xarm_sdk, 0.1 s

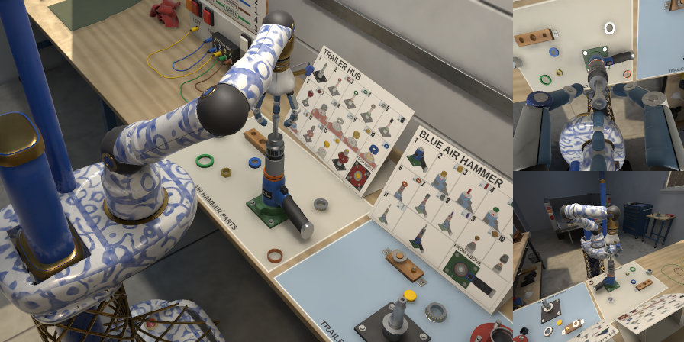R 441 -65 335, -2 -3 -100, -64 -76 3, 51, tips 0 -34 147, 29 16 146, -28 16 147. Base. Camera -284 -983 1231, 43 59 -68, 81 -58 0
arm.set_servo_cartesian([441.2, -65.2, 335.3, 178.1, -0.4, -40.0])
arm.set_gripper_position(303)
arm.move_thumb(0.0, -34.0, 146.6)
arm.move_index(28.9, 16.4, 146.4)
arm.move_middle(-28.4, 16.1, 146.5)
base.move(0.0, 0.0, 0.0)

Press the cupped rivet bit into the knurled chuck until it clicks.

arm.set_servo_cartesian([442.0, -73.9, 370.1, 179.9, -3.3, -41.1])
arm.set_gripper_position(360)
arm.move_thumb(0.0, -38.2, 146.9)
arm.move_index(33.3, 18.5, 146.4)
arm.move_middle(-33.1, 19.3, 146.6)
base.move(-0.1, -0.2, 0.0)
